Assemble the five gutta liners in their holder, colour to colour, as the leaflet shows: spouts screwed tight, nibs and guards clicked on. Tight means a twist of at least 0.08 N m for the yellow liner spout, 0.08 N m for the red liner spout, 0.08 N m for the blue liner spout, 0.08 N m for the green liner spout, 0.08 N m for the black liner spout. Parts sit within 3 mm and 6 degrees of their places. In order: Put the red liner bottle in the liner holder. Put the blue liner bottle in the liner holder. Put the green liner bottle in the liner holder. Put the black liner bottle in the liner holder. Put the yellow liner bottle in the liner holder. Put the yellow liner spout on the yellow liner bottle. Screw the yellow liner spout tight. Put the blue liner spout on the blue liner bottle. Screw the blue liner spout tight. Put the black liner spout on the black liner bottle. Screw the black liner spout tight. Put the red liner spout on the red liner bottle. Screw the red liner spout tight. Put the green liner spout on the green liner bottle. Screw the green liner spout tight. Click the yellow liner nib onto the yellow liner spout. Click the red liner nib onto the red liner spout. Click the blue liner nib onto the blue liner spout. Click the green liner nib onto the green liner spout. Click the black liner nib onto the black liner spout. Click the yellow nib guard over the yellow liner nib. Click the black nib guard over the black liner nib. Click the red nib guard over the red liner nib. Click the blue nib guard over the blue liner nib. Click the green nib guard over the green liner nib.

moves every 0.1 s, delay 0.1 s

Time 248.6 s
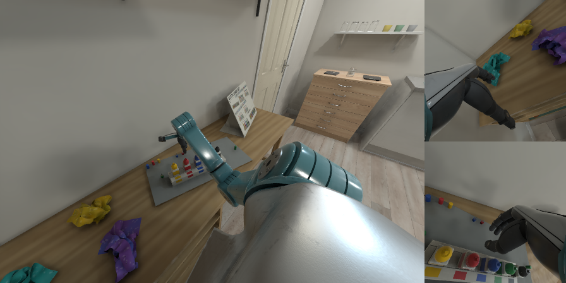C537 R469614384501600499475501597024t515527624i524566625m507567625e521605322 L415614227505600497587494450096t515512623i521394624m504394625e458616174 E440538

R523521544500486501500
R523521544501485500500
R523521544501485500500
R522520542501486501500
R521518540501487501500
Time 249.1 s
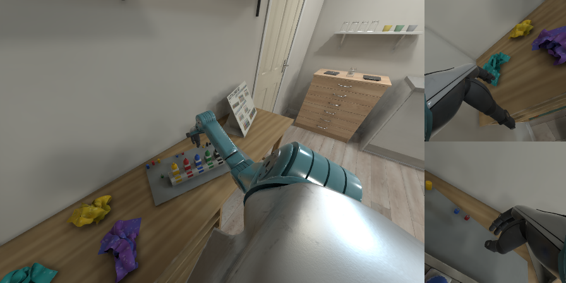C537 R481624407501600499451501587023t515527624i524566625m507566625e532600330 L415614227505600497587494450096t515512623i521394624m504394625e458616174 E440538

R518516533501489500500
R512512524500492500500
R507508514500496500500
R503503507501498500500
hold
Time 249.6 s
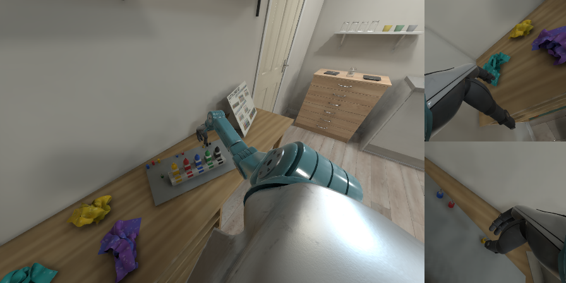C537 R488630420500600500439501579023t515527624i524566625m507566625e534592338 L415614227505600497587494450096t515512623i521394624m504394625e458616174 E440538

R500500500
hold
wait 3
R500507500
R501515500
R501520499
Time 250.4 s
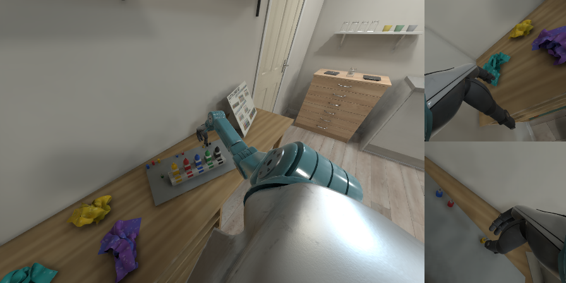C537 R488630420500600500438500579023t515527624i524566625m507566625e534592338 L415614227505600497587494450096t515512623i521394624m504394625e458616174 E440538

R501519499t500503500i500497500m500498500
R500515500t500505500i500495500m500495500
R500511500t500505500i500495500
R500506500t500505500i500494500m500495500
R500503500t500505500i500495500m500495500
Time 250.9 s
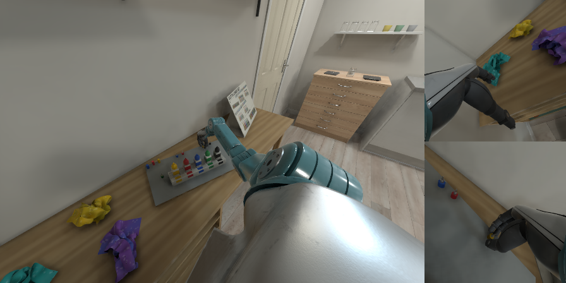C537 R488640420500600500438500579016t515531624i524562626m507562625e533593337 L415614227505600497587494450096t515512623i521394624m504394625e458616174 E440538

Rt500505500i500496500m500495500
Rt500503499m500499499
Rt500507497i499497498m500498498
Rt501512496i499495498m499496498
Ri499494498m499495498
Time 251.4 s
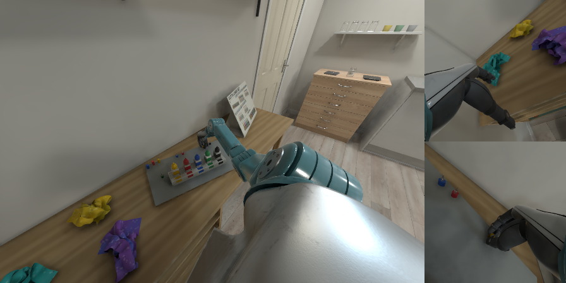C537 R488640420500600500438500579008t515535624i524557626m507559625e533593337 L415614227505600497587494450096t515512623i521394624m504394625e458616174 E440538

R500496500t501510497m499494498
R500489499t501510497i498493498
R497479495500502500500m500494498
R494471488500505500500
R488469478500508500500
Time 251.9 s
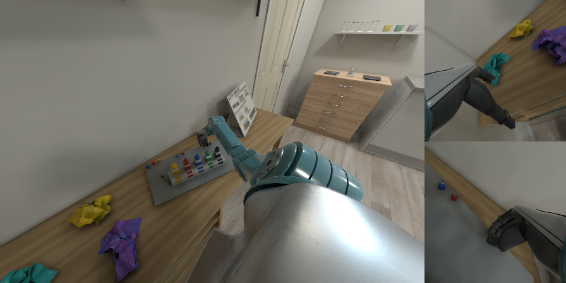C537 R488636419500600500439500579005t516537624i524556625m506558625e534593337 L415614227505600497587494450096t515512623i521394624m504394625e458616174 E440538

R483473467499509500500
R479479460499510500500
R478483458500511500500
R477485457500511500500
R477486457499511500500
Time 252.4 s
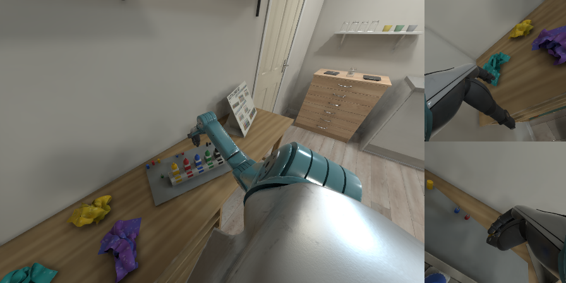C537 R479623403500600501453499588005t516537624i523556625m506557625e534601329 L415614227505600497587494450096t515512623i521394624m504394625e458616174 E440538

R477485457499511500500t500511497
R477485457499510500500
R477485456499510500500
R477485456499511499500
R477486458500510499500t499509497i499495498m500496498
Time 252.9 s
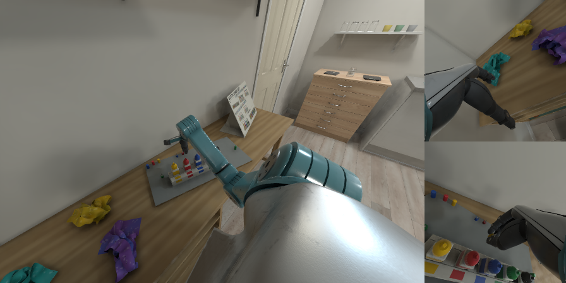C537 R468615380500600500471500596005t515537624i523556625m506557625e525606321 L415614227505600497587494450096t515512623i521394624m504394625e458616174 E440538

R479489462500509499500t499508497
R483494469499507500500i499496498
R489500479499505500500t500507498m500497499
R494503489t501509497m500496499
R497503496t501511496i499495499m500495498
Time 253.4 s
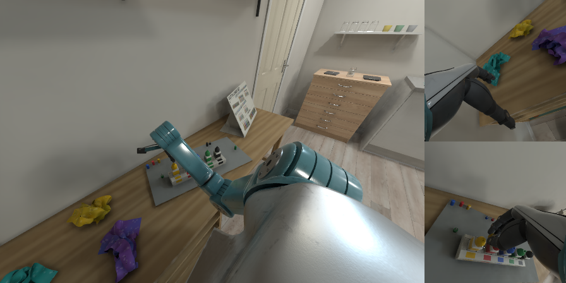C537 R459611362500600500485500599005t514536624i523556625m506558625e514608314 L415614227505600497587494450096t515512623i521394624m504394625e458616174 E440538

Rt501512496
Ri499494498m500494497
R500500500
Rt500510497
Ri499495498
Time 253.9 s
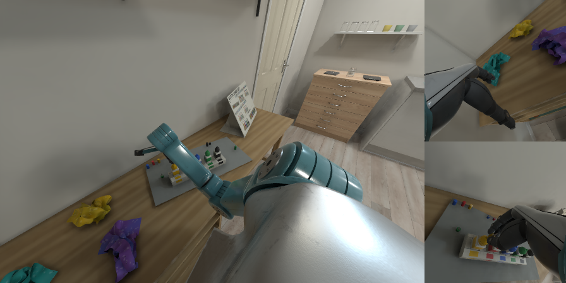C537 R458612361500600500486500599005t515537624i524556625m506558625e514608313 L415614227505600497587494450096t515512623i521394624m504394625e458616174 E440538

hold
hold
R500503500
R500505500
R500506500
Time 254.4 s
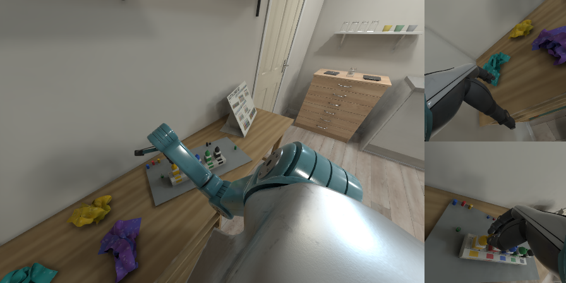C537 R458612361500600500486500599005t515536624i524556625m506558625e514608313 L415614227505600497587494450096t515512623i521394624m504394625e458616174 E440538

R500506500
R500508500
R500508500
R500508500
R500507500
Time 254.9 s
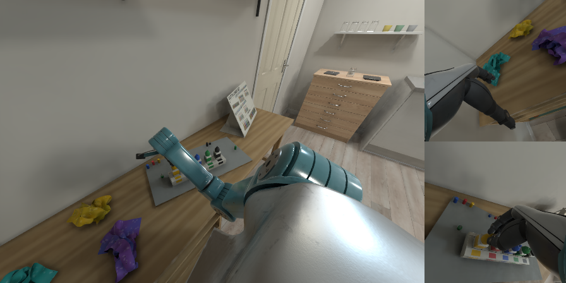C537 R458615361500600500486500599005t515536624i524556625m506558625e515609312 L415614227505600497587494450096t515512623i521394624m504394625e458616174 E440538

R500507500t501512496
hold
R501503499
R501500499
R500498500
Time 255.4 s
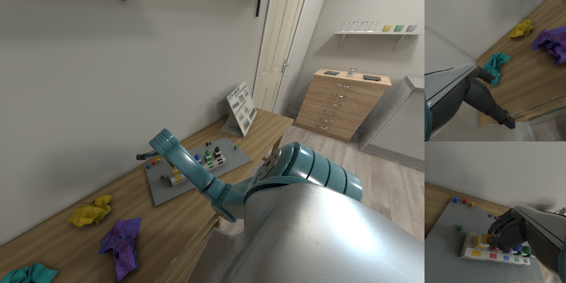C537 R458616361500600500486500599005t515536624i524555625m506557624e516609311 L415614228505600497587494450096t515512623i521394624m504394625e458616174 E440538

R500497500
R500497500
hold
hold
hold
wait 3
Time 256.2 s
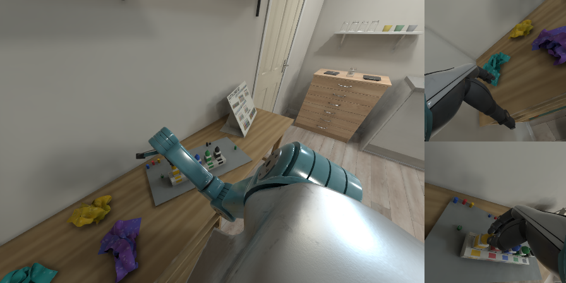C537 R458615361500600500486500599005t515537624i524556625m506558625e515609312 L415614227505600497587494450096t515512623i521394624m504394625e458616174 E440538

Rt501506498i499498499m500497499
R500501500t500499500i500499500m500499500
Ri500501500m500501500
R500501500t500499500i500502500m500502500
Rt500499500i500503500m500503500
Rt500498500i500503500m500503500
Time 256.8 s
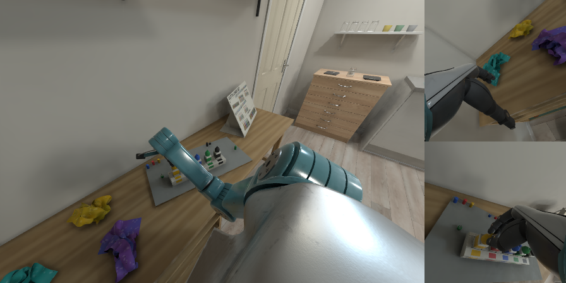C537 R458615361500600500486500599009t515534624i524558625m506559625e515609312 L415614227505600497587494450096t515512623i521394624m504394625e458616174 E440538

Rt500495500i500507500m500506500
Rm500504500
R500494500
R500487500
R500476502500501500500t501499500
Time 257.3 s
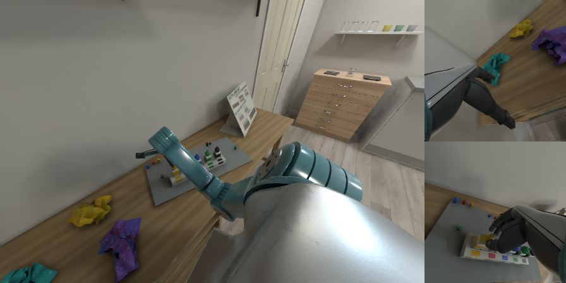C537 R458614361500600500486500599020t514530624i524565625m506564625e515609312 L415614227505600497587494450096t515512623i521394624m504394625e458616174 E440538

R500469505t501498500i500501500m500501500e480489508
R500477517500502500500e480489507
R500495531500502500500
R500513540500503500500
R500523540500503500500
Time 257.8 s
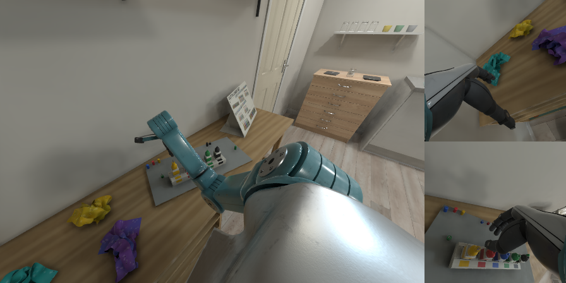C537 R458605368500600500488500599023t515528624i524566625m506565625e508604316 L415614228505600497587494450096t515512623i521394624m504394625e458616174 E440538

R500529538500503500500
R500530538501503500500
R500530539501503500500
R500530539501503501500
R500529536501502501500
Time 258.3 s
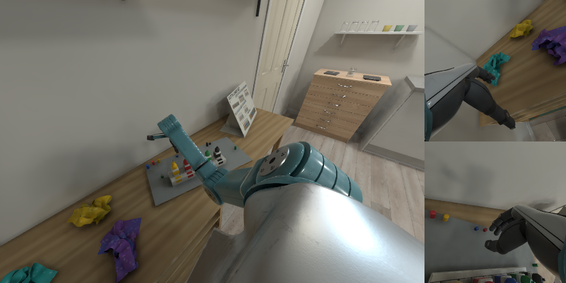C537 R458620390501600499494501600023t515528624i524566625m506565625e509601321 L415614227505600497587494450096t515512623i521394624m504394625e458616174 E440538

R500525532501502501500
R500519524501502500500
R501513516
R500507509
R500503504
